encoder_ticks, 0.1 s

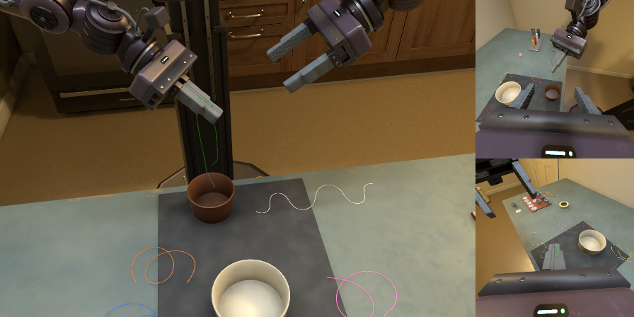R joints 75 72 -89 134 -27 -15 -95, 458 -67 240, 51 65 -57, 78 -62 0, 0. L joints 68 59 -62 112 -56 28 -122, 453 51 297, -3 -84 -54, -100 4 0, 80. Torso joints 764. Camera 998 -162 664, -70 17 -69, 26 96 -3
2902,2867,1039,3573,1744,1879,967,0,2818,2714,1343,3321,1409,2371,662,80,764

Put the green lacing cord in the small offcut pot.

2903,2862,1041,3579,1737,1854,986,0,2818,2722,1345,3322,1407,2378,659,110,764
